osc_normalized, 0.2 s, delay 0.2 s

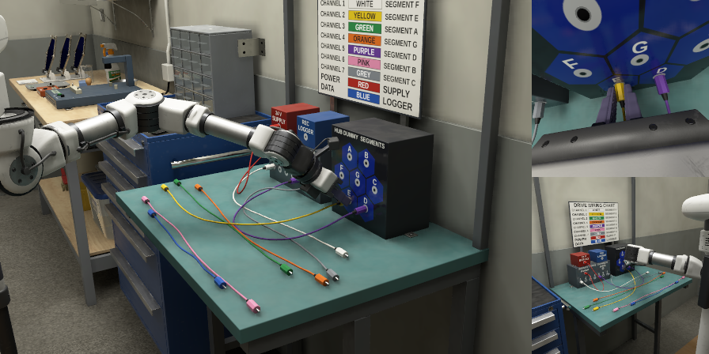R 960 89 60, 68 23 -69, 32 -95 0, 14. Base. Camera 569 -1188 563, 15 94 -32, 98 -17 -4

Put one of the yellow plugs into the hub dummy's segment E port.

[0.000, 0.000, 0.000, 0.000, 0.000, 0.000, 0.48, 0.000, 0.000, 0.000]
